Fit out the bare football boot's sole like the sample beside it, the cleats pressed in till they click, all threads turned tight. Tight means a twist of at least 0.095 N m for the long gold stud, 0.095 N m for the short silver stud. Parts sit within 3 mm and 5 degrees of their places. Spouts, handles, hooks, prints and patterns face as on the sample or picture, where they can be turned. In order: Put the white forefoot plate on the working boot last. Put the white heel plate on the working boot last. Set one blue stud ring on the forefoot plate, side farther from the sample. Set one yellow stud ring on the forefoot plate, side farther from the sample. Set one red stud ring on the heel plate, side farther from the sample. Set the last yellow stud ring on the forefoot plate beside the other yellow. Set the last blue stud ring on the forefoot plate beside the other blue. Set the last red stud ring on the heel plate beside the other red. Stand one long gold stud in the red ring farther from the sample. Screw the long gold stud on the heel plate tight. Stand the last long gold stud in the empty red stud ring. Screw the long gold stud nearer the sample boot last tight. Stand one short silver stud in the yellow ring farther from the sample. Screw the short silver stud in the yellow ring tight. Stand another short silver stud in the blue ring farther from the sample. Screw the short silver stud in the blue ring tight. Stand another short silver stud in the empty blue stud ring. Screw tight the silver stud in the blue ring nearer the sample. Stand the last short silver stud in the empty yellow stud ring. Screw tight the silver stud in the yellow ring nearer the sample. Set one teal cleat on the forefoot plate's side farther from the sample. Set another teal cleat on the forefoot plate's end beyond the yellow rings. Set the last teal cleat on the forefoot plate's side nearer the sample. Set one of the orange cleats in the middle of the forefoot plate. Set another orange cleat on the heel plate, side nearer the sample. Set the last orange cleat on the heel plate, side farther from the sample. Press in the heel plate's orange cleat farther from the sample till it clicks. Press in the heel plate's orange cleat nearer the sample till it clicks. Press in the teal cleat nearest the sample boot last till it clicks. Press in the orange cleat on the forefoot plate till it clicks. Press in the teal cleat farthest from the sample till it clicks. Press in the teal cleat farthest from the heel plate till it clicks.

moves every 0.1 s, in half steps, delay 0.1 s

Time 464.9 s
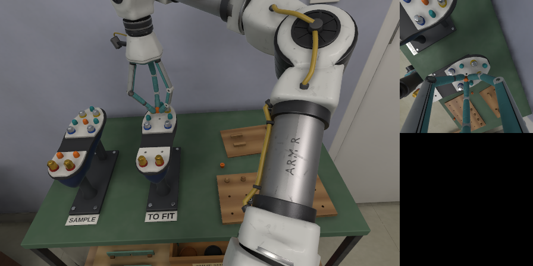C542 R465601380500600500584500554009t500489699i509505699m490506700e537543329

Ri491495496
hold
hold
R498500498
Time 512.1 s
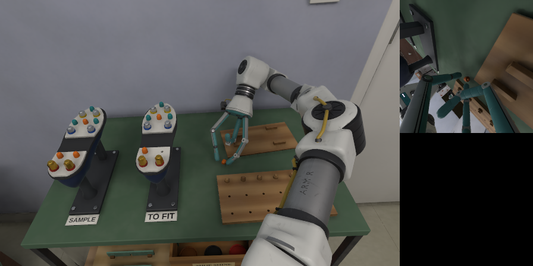C542 R510647373466568435592537490043t500480700i462478622m483510700e559586334

R494476490537500477500
R494480490541500475500
R494482490543502475500
R494480490543502475500
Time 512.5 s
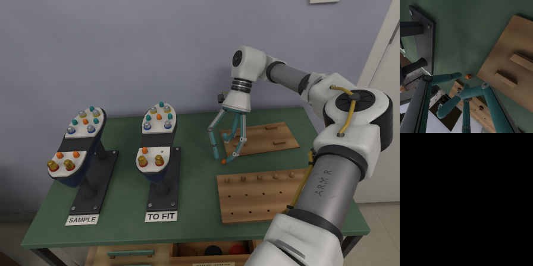C542 R510645373475583449596527496043t500480700i462478622m483510700e564577328

R492480490543502475500
R492480490543502475500
R492482490543502475500
R492484490543502475500e519456463
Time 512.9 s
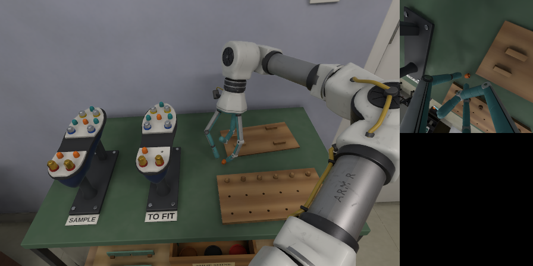C542 R510643373487595471599514500043t500480700i462478622m483510700e570569321

R492484488543502475500
R492484488545502476500
R492486488545502476500
R492486488543502475500
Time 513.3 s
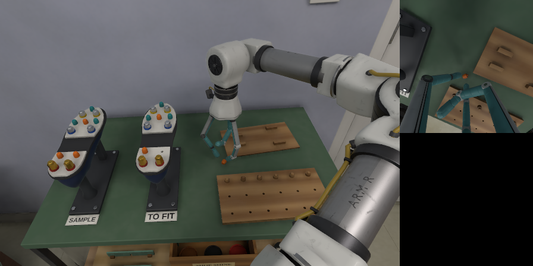C542 R510642373500600495600500500043t500480700i462478622m483510700e573562315

R490492486543502475500e507482482
R490498486543502475500e506490488
R490504486543502475500e500492496
R492508488543502475500
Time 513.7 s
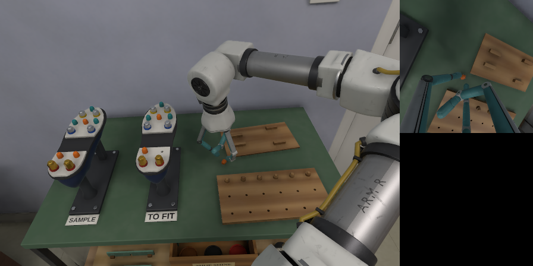C542 R510641373514597518599487497043t500480700i462478622m483510700e574557311

R492508490543502475500
R492510490543500477500
R494512490541500477500
R494516490537500481500e471498527
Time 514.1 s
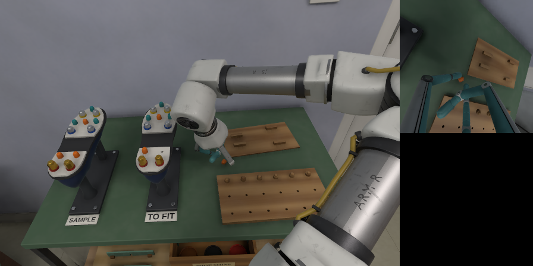C542 R510642373526588540597475492043t500480700i462478622m483510700e571554312

R494524494526500487500e481520531
R496534496
R498530498
hold
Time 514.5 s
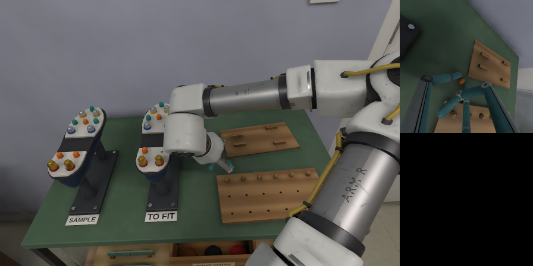C542 R510646373532579552595470488043t500480700i462478622m483510700e567555316

hold
Rm499500500
Rm498500499
Rt500499500
R500500498m498500500
R500496498t500499500
R500496496m499500501
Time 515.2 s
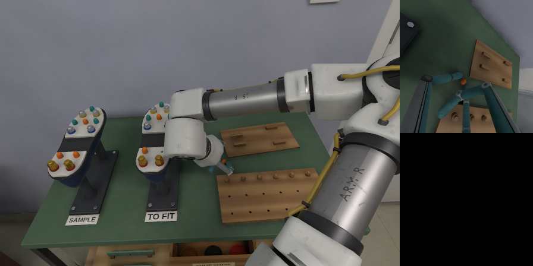C542 R510647373532579553595470488043t500481699i462478622m483510699e567556317

R500496494500500498500t500501500m500500501
R500496492t500501500m501499501
R500498494500500498500
Rm501500500
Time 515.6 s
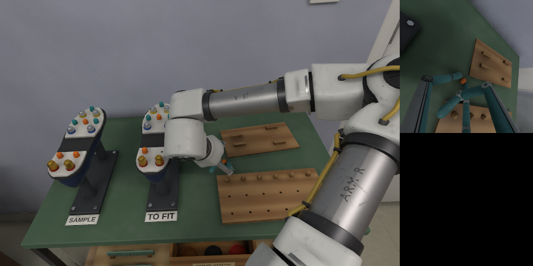C542 R510647373532579552594469488042t500482699i462478622m483509700e567556317

Rt500499500m500501500
Rm499501500
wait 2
R498500498
R496500498500498500500
hold
Rm498500499
R498500500m497499499
